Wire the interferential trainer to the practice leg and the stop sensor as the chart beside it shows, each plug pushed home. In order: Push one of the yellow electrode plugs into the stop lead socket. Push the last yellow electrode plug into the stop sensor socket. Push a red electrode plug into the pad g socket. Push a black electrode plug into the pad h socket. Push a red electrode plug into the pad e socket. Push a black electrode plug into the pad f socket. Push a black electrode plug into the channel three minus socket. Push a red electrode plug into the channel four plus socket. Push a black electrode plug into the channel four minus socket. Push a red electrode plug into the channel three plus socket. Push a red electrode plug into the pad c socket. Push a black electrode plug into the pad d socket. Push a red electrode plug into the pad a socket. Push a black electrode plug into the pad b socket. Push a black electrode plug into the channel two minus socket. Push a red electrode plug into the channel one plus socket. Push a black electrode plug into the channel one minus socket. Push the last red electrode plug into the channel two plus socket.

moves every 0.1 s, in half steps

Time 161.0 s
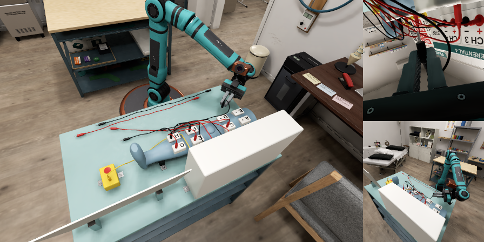C552 R557660397445518418583500444011

R497514444
R493506452
R493502465
R494500477
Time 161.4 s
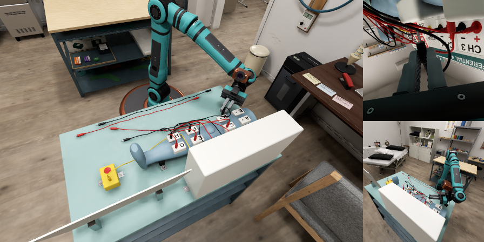C552 R556662388446518418583500445011

hold
hold
hold
R498498501
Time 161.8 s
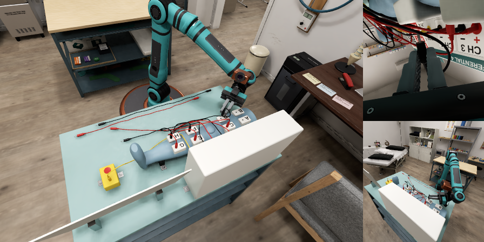C552 R556662388446518418583500445011

hold
hold
hold
hold
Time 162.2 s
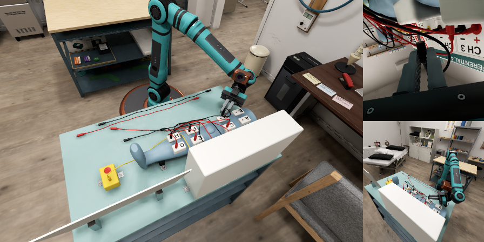C552 R556662387446518418583500445011

hold
R497498500500484500500
R497498500500470500500
R496496501499458498500
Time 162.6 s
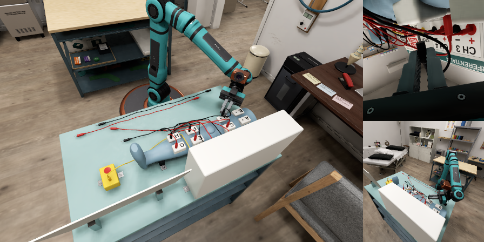C552 R556662387452518414587501451011

R498496501500454497500
R500498500502454499500
R498498501500456500500
R500498503500470500500
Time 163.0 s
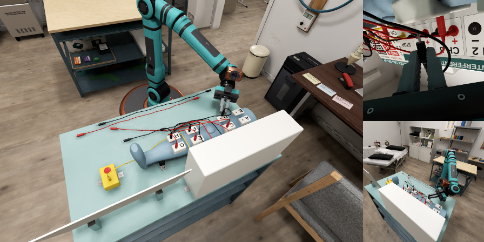C552 R556662387477518404597500477011

R500498503
hold
hold
hold
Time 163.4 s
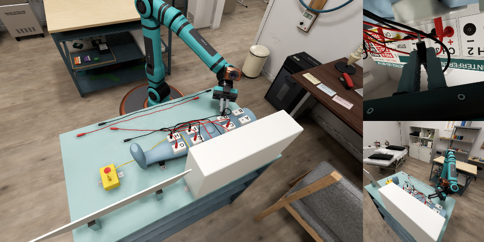C552 R556662387483518403599500483011

hold
hold
hold
R497496502
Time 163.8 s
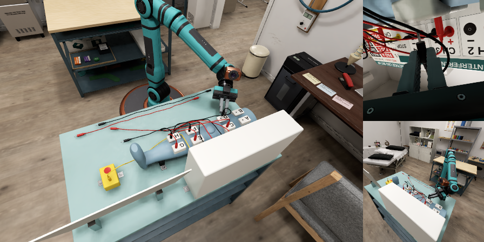C552 R556662387483518403599500483011

hold
hold
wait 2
R498500501
R498506501
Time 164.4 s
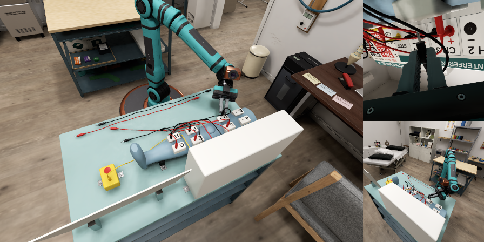C552 R556661388483518403599500483011

R500510503
R500512503
R500512503
R498510501
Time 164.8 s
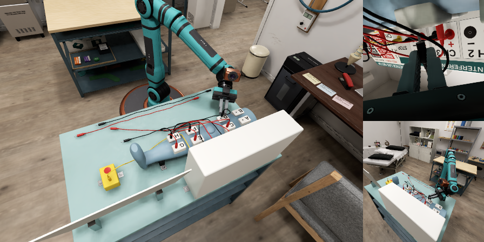C552 R556664388483518403599500483011

R498510501
R498510501
R498510501
R498512501
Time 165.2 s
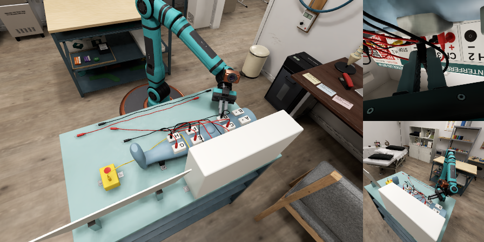C552 R556666388483518403599500483011

R498514501
R498514501
R498516501
R498518501
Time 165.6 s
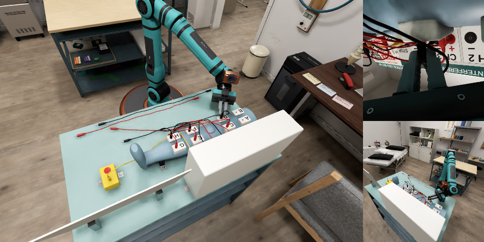C552 R556667388483517403599500483011

R498522501
R498520501
hold
R498498501500500500500
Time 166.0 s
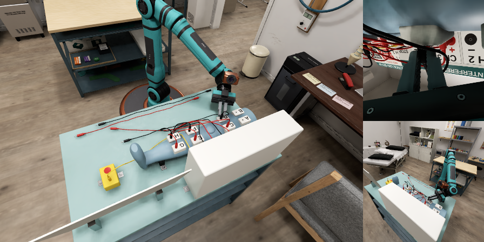C552 R556668388483516403599500483011

R498498501503500500500
hold
hold
hold
hold
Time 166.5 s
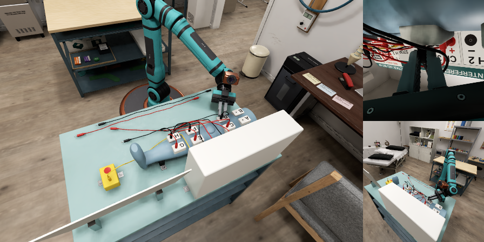C552 R556668388483517403599500483011

R498500501502500499510
hold
R500500503
hold
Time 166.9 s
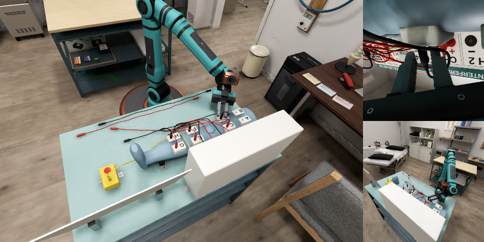C552 R556668388483518403599500483021

hold
R498496504
R499496506
R501494514
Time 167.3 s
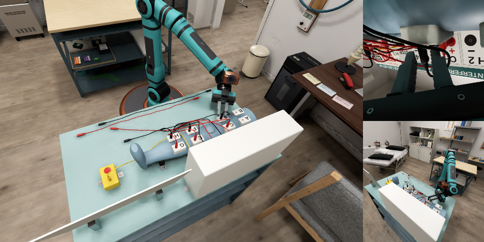C552 R556668388483518403599500483021

R503492526502500499500
R505488542506502495500
R506482556512504493500
R509478559519508488500
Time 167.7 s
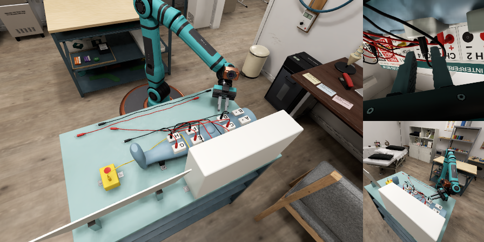C552 R557667394483521404598498482021

R507474558525510483500
R508474552530514476500
R507474551531514475500
R506476549534514476500
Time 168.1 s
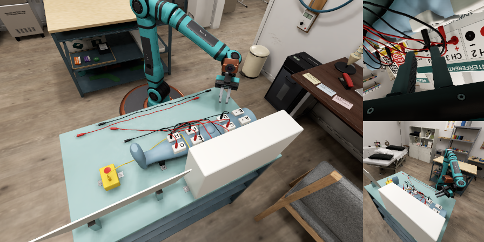C552 R559662405480542412595488472021

R502480547534514476500
R493488543534514476500
R485498540534514476500
R477510536534516476500
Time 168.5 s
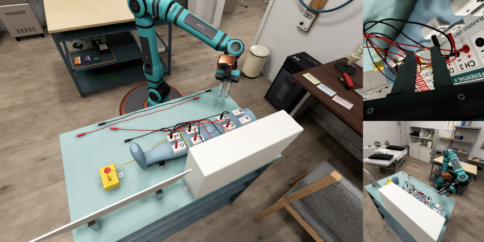C552 R558661413480563425590481461021

R470520534534516476500
R466526532533516477500
R462528530533514477500
R462528530533514477500
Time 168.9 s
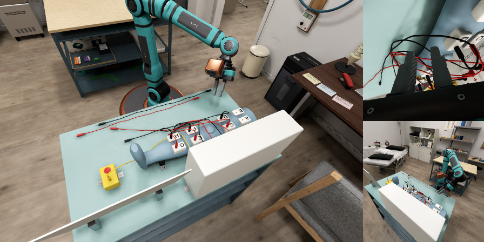C552 R552666418485579441583478449021

R465528530534514476500
R465528530534516476500
R465526530534514476500
R464526531533514477500
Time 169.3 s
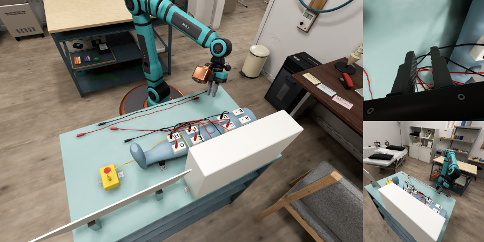C552 R546671424494592460574478437021

R464526531533514477500
R464528531533516477500
R465528530534516476500
R465528530534514476500
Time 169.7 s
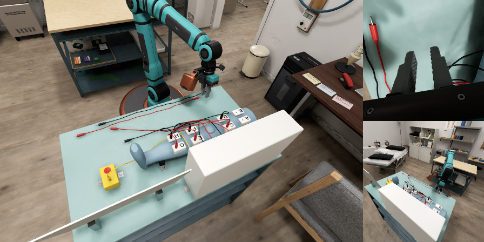C552 R540676429505598480564481426021

R464526531534514476500
R464528531533514477500
R465526530531514475500
R465528530533514477500
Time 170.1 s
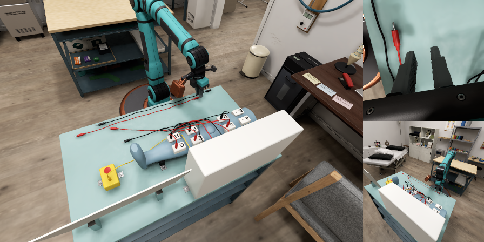C552 R534682434520598499555488417021

R465528530533514477500
R467526529531514478500
R468522528528514478500
R475516523523510484500
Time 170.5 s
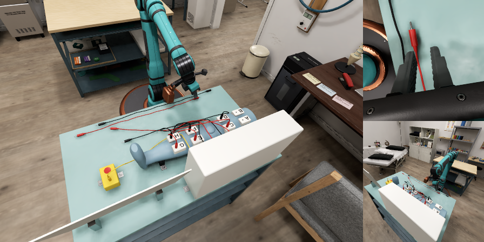C552 R528687439535593515546497411021

R481512515517506489500
R489508509509504495500
R494502505503502498500
hold
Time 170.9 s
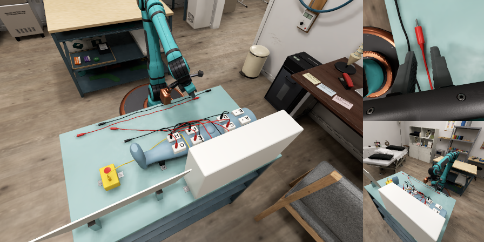C552 R526688441538590520544501410021

hold
hold
R504506505500500500494
R510514510
R517526515500498500500
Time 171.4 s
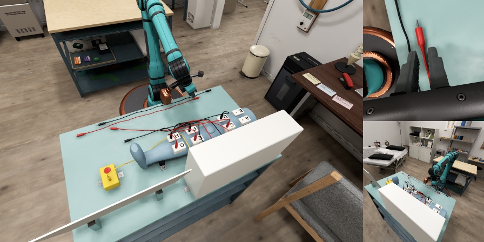C552 R527689441538590520544501410015

R522534518
R524538517
R522534515
R514526512
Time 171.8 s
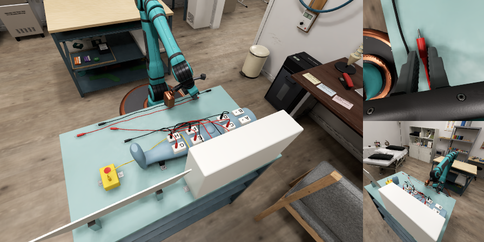C552 R531696444538590520545501411015

R509516508
R502508503
hold
hold
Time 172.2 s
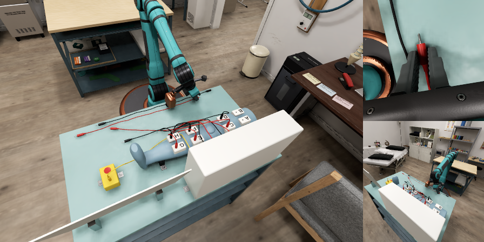C552 R532698445538590520545501411015

R498498501499500498486
hold
hold
hold
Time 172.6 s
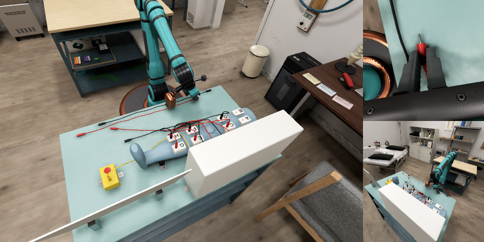C552 R532698445538590520545500411010

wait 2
R500484503498500501500
R498468504497498502500
R499440508494496505500
R497418512489494509500
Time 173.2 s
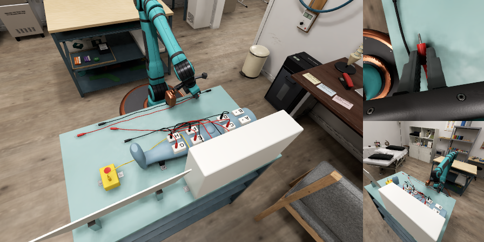C552 R532693445537591518546499411010

R499398518482490516500
R497388525476488521500
R498382530471486525500
R498382530469484525500
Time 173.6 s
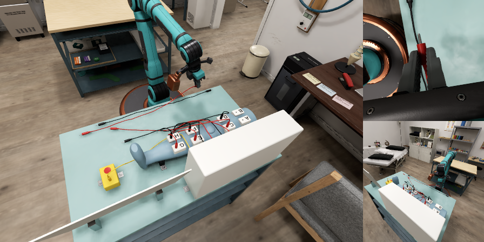C552 R532674449524597508552493415010

R499382531470484526500
R499384531470484526500
R499384534470484526500
R500386533470482526500
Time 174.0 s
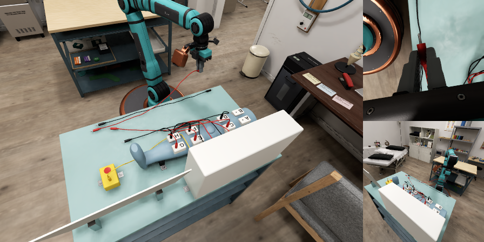C552 R532653454508599490562487423010

R507398522470484526500
R519418505470484526500
R535450480470484526500
R549478459470484526500
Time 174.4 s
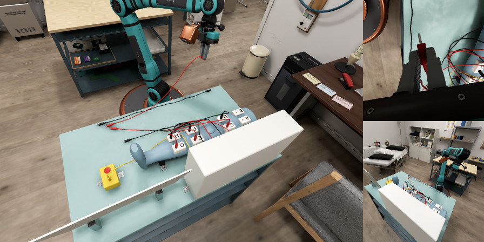C552 R535637456494595470572484432010

R560504437470484526500
R569518425470484526500
R572524420470484526500
R572526420468484528500
